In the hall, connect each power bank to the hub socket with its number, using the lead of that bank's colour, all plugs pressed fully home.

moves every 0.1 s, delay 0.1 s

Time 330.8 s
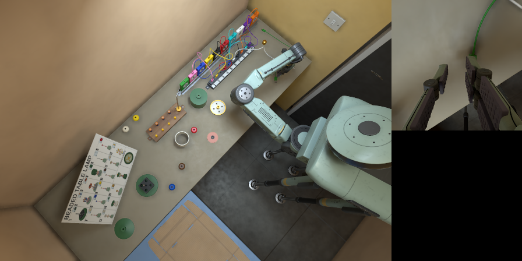C577 R623839419492600500600508501027e557780361

R513502497493505494500
R507501499497502497500
hold
hold
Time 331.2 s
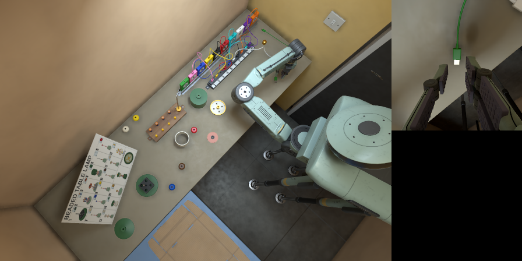C577 R627839417499600492600500495027e558785365

R500517508500501500500e502506504
R501533515500503500500e504516509
R501533512e503518508
R501524504e500513503
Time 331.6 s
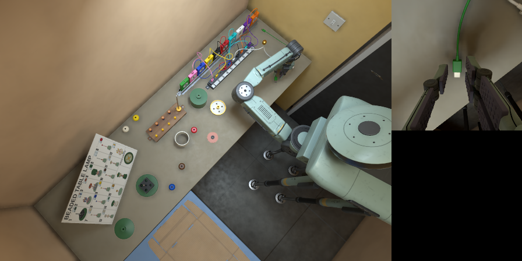C577 R628848421499600492600500492027e560788367

R500514500e499506500
R500508500e499502499
R500505500
R500503500
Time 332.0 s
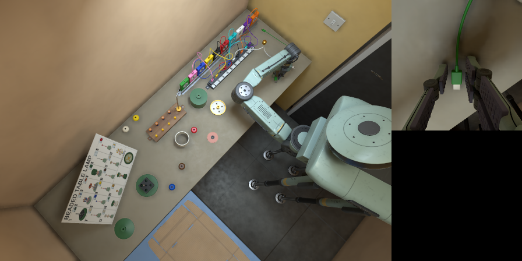C577 R628854422499600492600500492027e560792368

hold
hold
R500503500500500500473
hold
hold
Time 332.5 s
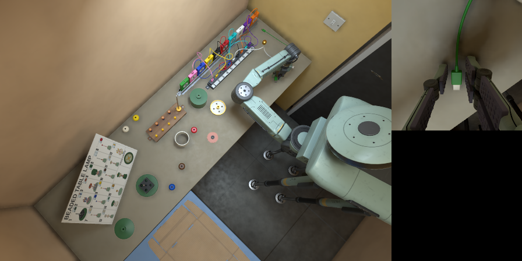C577 R628854422500600493600500492026e559792367

hold
R498502500
hold
hold
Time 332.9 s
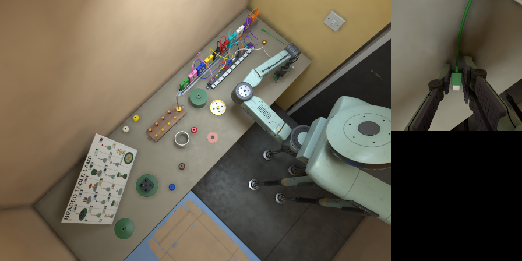C577 R628854422500600493600499492016e559792367

hold
hold
hold
R498489500502500501500
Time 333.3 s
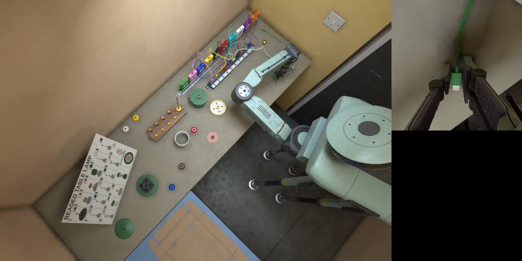C577 R628854422500600493600499492016e559792367

R498474500505500501500
R501458501509501501500e497476491
R503450504511501501500e498472490
R505448508512500500500e500473491
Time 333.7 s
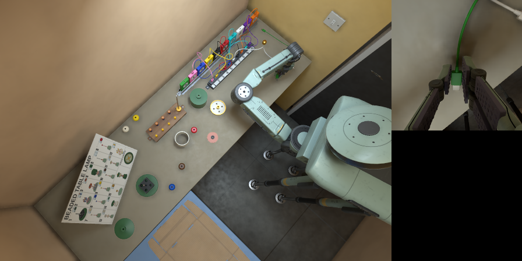C577 R628844422499600501600501491016e558787365

R507450510511499498500e502476493
R510449513512498497500
R511450514512498497500
R510451514511498496500e506481497
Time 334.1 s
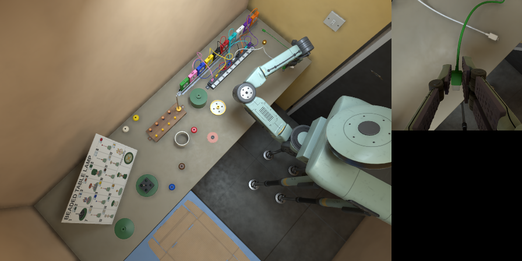C577 R632819427501598521600500493016e560774361

R510450515511497495500e505482496
R509451514511496493500e503487496
R509450513511496491500
R507450512510496490500e502503504
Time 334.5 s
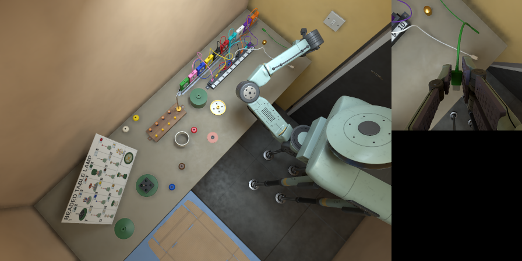C577 R636796433508593537600492498016e561767360

R506451512509496490500e503504506
R506450512509496488500e503499503
R505449510509497488500e503493499
R504448509508497487500e503492498
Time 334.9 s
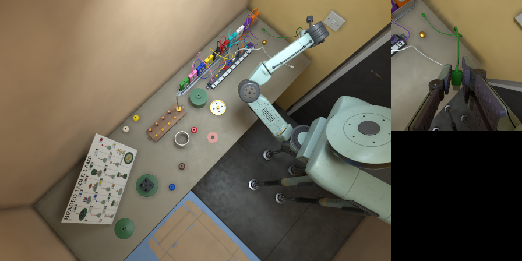C577 R638777438519586548597477501016e562768362

R502449508508497487500e502493498
R500448505508497486500e501494497
R498448500508497486500e499494495
R493450494508496490500e501495498
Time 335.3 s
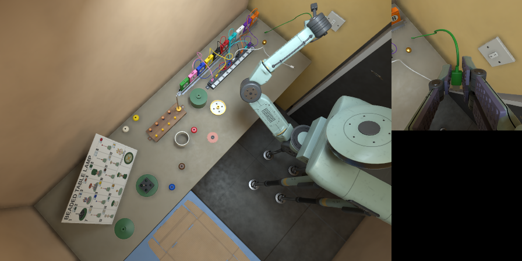C577 R639754441533574559591458502016e564764361

R487454489508494496500e501494497
R480465479507492502500
R474476470507491508500
R472489465505490512500
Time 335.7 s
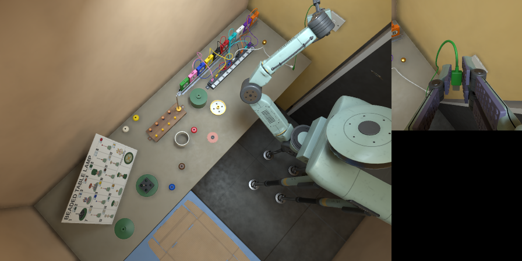C577 R632733434530564571588453505016e562759354

R473500466502489514500
R475506468501489515500
R475508469500489515500e493487469
R475509469499488515500e494487469
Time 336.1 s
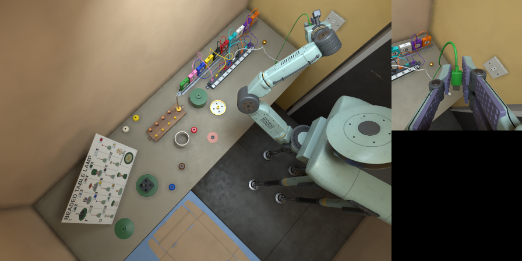C577 R620732419505563577594471517016e557754341

R476509469499488514500e496487470
R477509470499488514500e497486465
R478510472498488513500e499487468
R483507477498490510500e501491478
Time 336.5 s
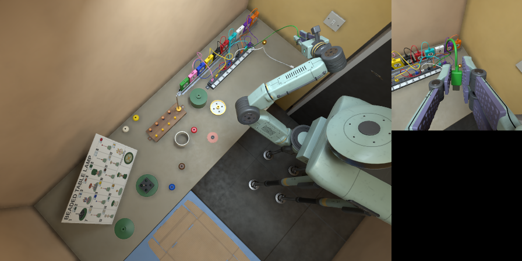C577 R610736405478562575593491535016e556749326

R488505484499493507500
R493503492499496504500
hold
R500500500
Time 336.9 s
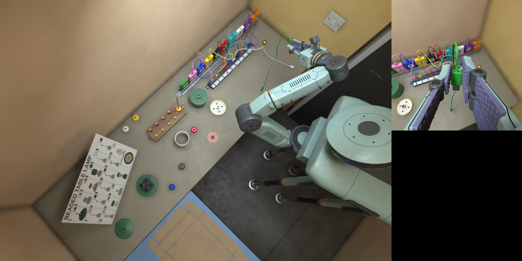C577 R605738399466560572590500543016e556747323

hold
hold
hold
hold
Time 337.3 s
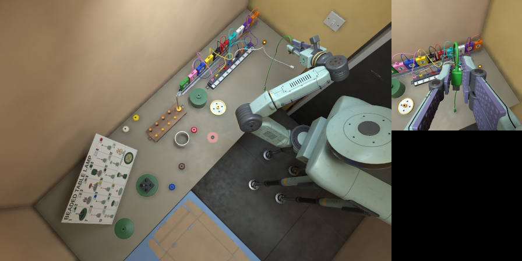C577 R605738399466560572590500543016e556747323

hold
hold
hold
hold
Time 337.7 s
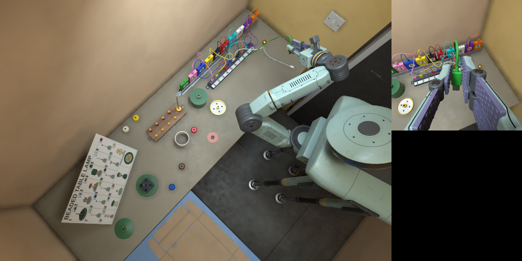C577 R605738400466560572590500543016e556747323

hold
hold
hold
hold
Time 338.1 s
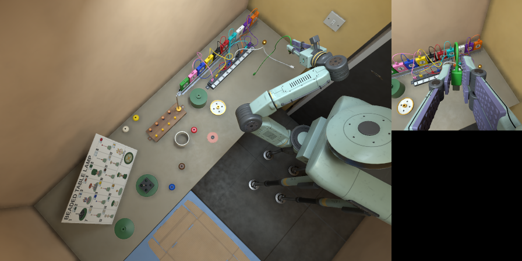C577 R605738400466560572590500543016e556747323

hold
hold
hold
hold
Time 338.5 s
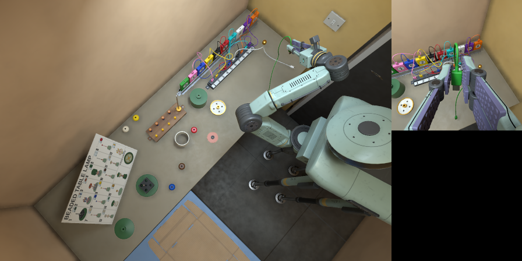C577 R605738400466560572590500543016e556747323

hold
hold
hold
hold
